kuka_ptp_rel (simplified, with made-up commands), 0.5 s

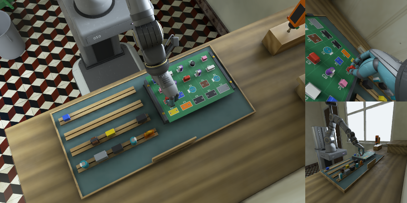R joints -31 19 -26 117 19 10 -9, 518 63 67, 0 1 -100, 100 1 0, 6, tips 13 30 104, 20 48 106, 5 48 105. Torso joints 538. Base. Camera 778 -122 796, -34 17 -92, 44 90 1

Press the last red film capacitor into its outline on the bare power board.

PTP_REL {A1 1.80, A2 0.95, A3 1.96, A4 0.18, A5 0.93, A6 -1.33, A7 -0.96}
GRIP(0.0)
